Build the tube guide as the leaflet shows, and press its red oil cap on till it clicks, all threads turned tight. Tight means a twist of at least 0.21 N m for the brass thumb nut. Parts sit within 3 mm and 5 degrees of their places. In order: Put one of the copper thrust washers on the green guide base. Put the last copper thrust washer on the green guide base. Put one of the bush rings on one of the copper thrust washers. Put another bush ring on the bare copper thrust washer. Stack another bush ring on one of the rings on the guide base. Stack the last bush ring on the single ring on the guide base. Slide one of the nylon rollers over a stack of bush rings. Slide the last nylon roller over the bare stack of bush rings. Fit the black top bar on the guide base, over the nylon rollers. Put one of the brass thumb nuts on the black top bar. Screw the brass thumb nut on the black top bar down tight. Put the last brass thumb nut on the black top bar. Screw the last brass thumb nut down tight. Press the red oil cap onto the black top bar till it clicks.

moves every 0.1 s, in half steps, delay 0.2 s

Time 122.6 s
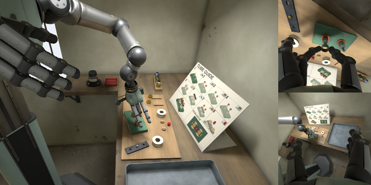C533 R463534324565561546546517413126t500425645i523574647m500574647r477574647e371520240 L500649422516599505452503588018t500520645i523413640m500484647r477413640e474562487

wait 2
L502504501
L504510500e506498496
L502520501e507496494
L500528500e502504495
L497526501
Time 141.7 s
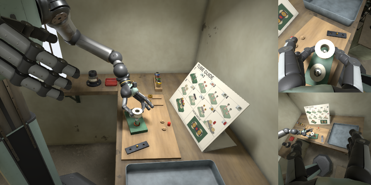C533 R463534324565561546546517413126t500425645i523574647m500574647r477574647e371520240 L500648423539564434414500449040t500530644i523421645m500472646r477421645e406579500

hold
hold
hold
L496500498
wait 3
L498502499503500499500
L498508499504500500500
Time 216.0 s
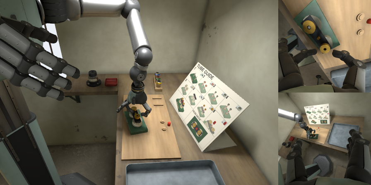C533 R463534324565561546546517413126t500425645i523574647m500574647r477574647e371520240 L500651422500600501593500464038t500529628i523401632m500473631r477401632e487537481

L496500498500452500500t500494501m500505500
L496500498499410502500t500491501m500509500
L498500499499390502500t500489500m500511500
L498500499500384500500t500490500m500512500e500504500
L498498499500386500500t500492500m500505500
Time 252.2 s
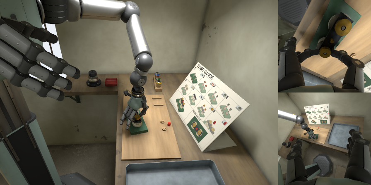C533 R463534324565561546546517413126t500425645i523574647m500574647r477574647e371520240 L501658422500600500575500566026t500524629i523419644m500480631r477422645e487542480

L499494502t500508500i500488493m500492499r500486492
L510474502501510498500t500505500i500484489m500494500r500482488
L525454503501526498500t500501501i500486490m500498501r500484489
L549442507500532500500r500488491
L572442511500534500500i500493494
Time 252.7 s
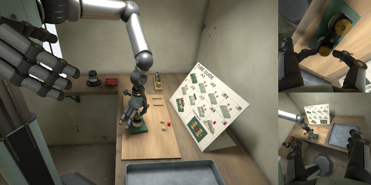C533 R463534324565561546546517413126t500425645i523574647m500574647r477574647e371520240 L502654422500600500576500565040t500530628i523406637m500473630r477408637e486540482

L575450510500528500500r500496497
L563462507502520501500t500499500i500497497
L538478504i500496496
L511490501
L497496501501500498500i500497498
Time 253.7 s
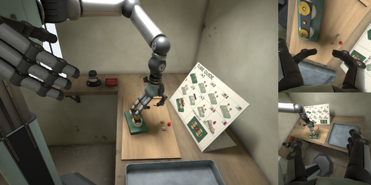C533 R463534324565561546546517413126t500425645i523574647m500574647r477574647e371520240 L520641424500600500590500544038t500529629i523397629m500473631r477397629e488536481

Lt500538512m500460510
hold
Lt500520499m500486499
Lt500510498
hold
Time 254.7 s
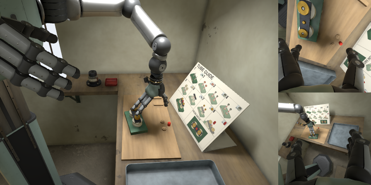C533 R463534324565561546546517413126t500425645i523574647m500574647r477574647e371520240 L522641424500600500590500543121t500569645i523399630m500430647r477397629e489536480

L532520506500512500500m500511500
L533520504498512499500t500494500m500511500
L533520504498512499500t500495500m500512500
L531522503501512498500t500494500m500512500e519504469
L531522503501514498500t500493500m500512500
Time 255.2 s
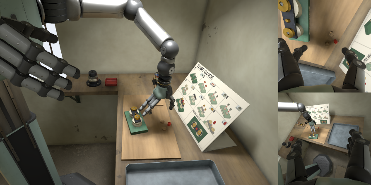C533 R463534324565561546546517413126t500425645i523574647m500574647r477574647e371520240 L532646426499600500594501534093t500558645i523399631m500447647r477397629e491538475

L531522503500514500500t500492500m500512500
L527524504500512500500t500492500m500512500
L527526504501510498500t500491500m500512500
L521528503501508498500t500491500m500512500
L514528502500506500500t500491500m500512500
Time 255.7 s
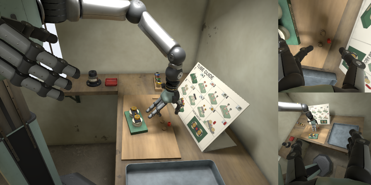C533 R463534324565561546546517413126t500425645i523574647m500574647r477574647e371520240 L541653427499600500597501522067t500549645i523399631m500464647r477397629e495540467

L505516502t500491500m500507500
Lt500491500m500505500
L497498501t500490500m500504500
Lt500488499
Lt500487499
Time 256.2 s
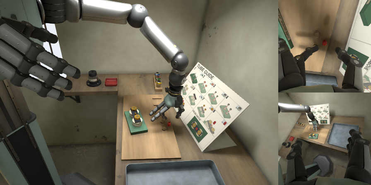C533 R463534324565561546546517413126t500425645i523574647m500574647r477574647e371520240 L544658427499600500598501519043t500537646i523399631m500476647r477397629e496543464

Lt500495499i500499499m500508498
Lt500486496i500501501m500522491r500503502
Lt500498500i500498498m500499500r500500499
L498506499t500499500i500498498m500497501r500499499
L496520498t500501502m500487505
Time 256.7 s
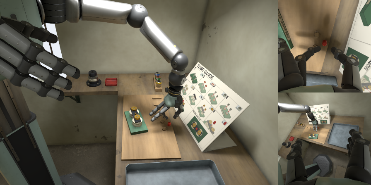C533 R463534324565561546546517413126t500425645i523574647m500574647r477574647e371520240 L544658427499600500598501519015t500523644i523400631m500490643r477399631e496543464

L495532498499500497500t500500501i500497498m500493502
L497534497m500496501
L499528497i500498498
L498522499
L496512500
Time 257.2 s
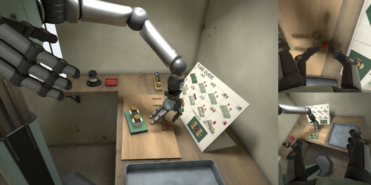C533 R463534324565561546546517413126t500425645i523574647m500574647r477574647e371520240 L544665427500600500598500519026t500523645i523398630m500479647r477397629e497547461

hold
L497498501
hold
hold
hold
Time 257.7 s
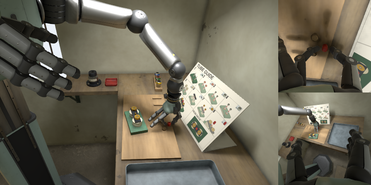C533 R463534324565561546546517413126t500425645i523574647m500574647r477574647e371520240 L544668427500600500598500519026t500523645i523397629m500479647r477397629e497548461

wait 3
Lt500497500m500504500
Lt500495500m500505500
Lm500505500
Lt500495500m500505500
Lt500495500m500505500
Lt500495500m500505500
Lt500498500m500503499
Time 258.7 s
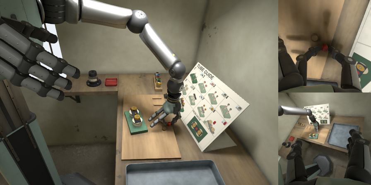C533 R463534324565561546546517413126t500425645i523574647m500574647r477574647e371520240 L544668427500600500598500519016t500518645i523397629m500484647r477397629e497548461

L497500501t500495498i500503503m500509496r500504503
Lt500491496i500506505m500515493r500506505
Lt500490495i500506505m500516492r500506505
L498492499t500489496i500506505m500517493r500506505
L498482499i500506505r500506505
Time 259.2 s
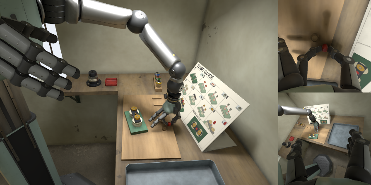C533 R463534324565561546546517413126t500425645i523574647m500574647r477574647e371520240 L544668427500600500598500519012t500516645i523402633m500486646r477402633e497548461

L497462501i500506505r500507505
L496440500i500507505r500507504
L484422501r500507504
L462412502r500507504
L436428506502498501500i500503502r500507504
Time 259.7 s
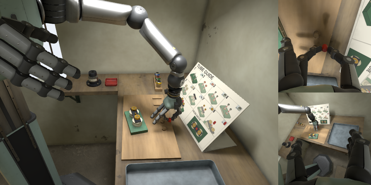C533 R463534324565561546546517413126t500425645i523574647m500574647r477574647e371520240 L543656427501600500598500519011t500516645i523410639m500486646r477412639e495542467

L411460508i500503502r500507504e472478551
L394484506r500507503e467484553
L389496507499498502500
L390500509
L395502509
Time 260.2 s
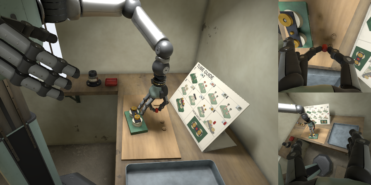C533 R463534324565561546546517413126t500425645i523574647m500574647r477574647e371520240 L519646429500600500598499520011t500516645i523414642m500486646r477421644e486536483

L409506507
L430512503
L458510501500498500500
L480506500
L495500502501500503500
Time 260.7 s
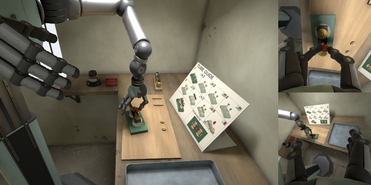C533 R463534324565561546546517413126t500425645i523574647m500574647r477574647e371520240 L498648430500600500598500521011t500516645i523414642m500486646r477422645e480537490

hold
L498498499500500500500
L498502499498500499500t500482492i500497498m500528486r500497499
L500504500496500500500t500472484m500541473
L501506503496500500500t500469481i500498499m500545468r500498500
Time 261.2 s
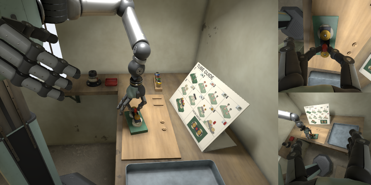C533 R463534324565561546546517413126t500425645i523574647m500574647r477574647e371520240 L498649430500600500598500521011t500516645i523414642m500487646r477422645e480537490

L500508500497500501500t500469481i500501500r500501500
L498510499m500545468r500502501
L498512499i500501500m500545467r500502501
L497510501i500503502r500501501
L497510501t500471483i500505503
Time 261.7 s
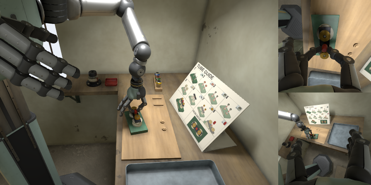C533 R463534324565561546546517413126t500425645i523574647m500574647r477574647e371520240 L498652430499600498598502521009t500514644i523414641m500487646r477421645e480538490

L497510501
L497510501i500502501r500501500
L497512501
L497516503i500501500
L497520503
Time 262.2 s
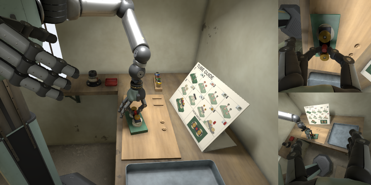C533 R463534324565561546546517413126t500425645i523574647m500574647r477574647e371520240 L498653430499600498598501521009t500514643i523417643m500487646r477423645e480539489

L497524503
L497526503i500503501m500545468
L499500502500500500500
hold
hold
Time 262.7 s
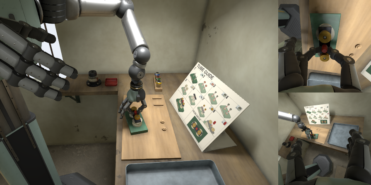C533 R463534323565561546546517413126t500425645i523574647m500574647r477574647e371520240 L498654430499600498598501521009t500514643i523421644m500487645r477423645e481539489

L498500504
hold
hold
L497498501500500500500
hold
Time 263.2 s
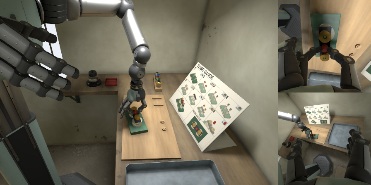C533 R463534324565561546546517413126t500425645i523574647m500574647r477574647e371520240 L498654430499600498598501521009t500514643i523421645m500487645r477423645e480539489

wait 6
Lt500478489i500501500m500534480
Lt500493497i500501500m500511496
Lt500501500i500499500m500500501
Li500499500m500499500
hold
Lt500500499m500500499
Lt500503500m500498500
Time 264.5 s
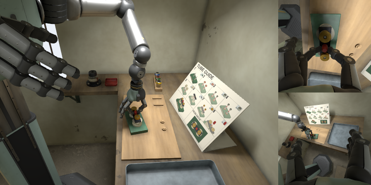C533 R463534324565561546546517413126t500425645i523574647m500574647r477574647e371520240 L498653430499600497598502521014t500517644i523421645m500485646r477423645e480539489

Lt500506500i500491495m500494500r500491495
Lt500508501i500486492m500493500r500486492
Lt500505501i500484490m500495500r500486492
L498494499t500502501i500485490r500483489
L497476501i500489492
L495454502i500492494r500490493
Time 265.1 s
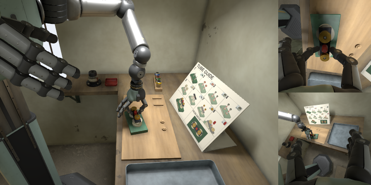C533 R463534324565561546546517413126t500425645i523574647m500574647r477574647e371520240 L498653430499600498598502521027t500523645i523406636m500478646r477408637e480539489

L486436502
L475422502m500500501
L460422501
L447426500r500499498
L444432498
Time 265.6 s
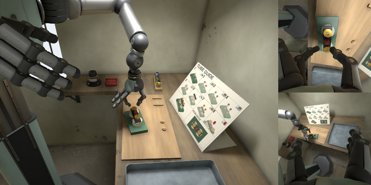C533 R463534324565561546546517413126t500425645i523574647m500574647r477574647e371520240 L493636430499600497598501521027t500523645i523398629m500478647r477399631e474534496

L447440500r500498498
L458454501502500501500r500498498
L471468500
L485484500
hold
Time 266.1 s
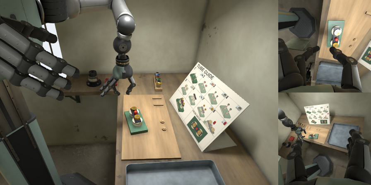C533 R463534324565561546546517413126t500425645i523574647m500574647r477574647e371520240 L482622430499600498598501521027t500523645i523398629m500478647r477401632e469531500

Lr500497498
L498498499
Lr500496496
hold
Lr500498498
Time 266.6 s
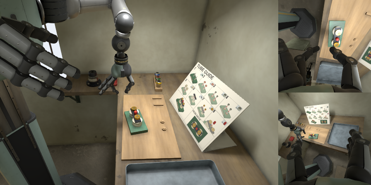C533 R463534324565561546546517413126t500425645i523574647m500574647r477574647e371520240 L481621430499600498598502521027t500523645i523398629m500478647r477399631e469531500

hold
hold
hold
hold
hold
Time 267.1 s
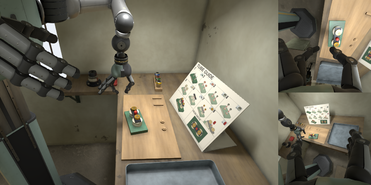C533 R463534324565561546546517413126t500425645i523574647m500574647r477574647e371520240 L481621430499600498598502521027t500523645i523398629m500478647r477397629e469531500

hold
hold
hold
hold
hold
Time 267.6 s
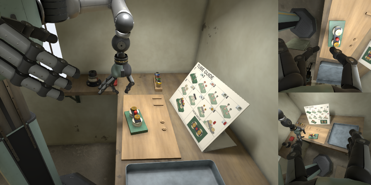C533 R463534324565561546546517413126t500425645i523574647m500574647r477574647e371520240 L481621430499600498598501521027t500523645i523398629m500478647r477397629e469531500

done
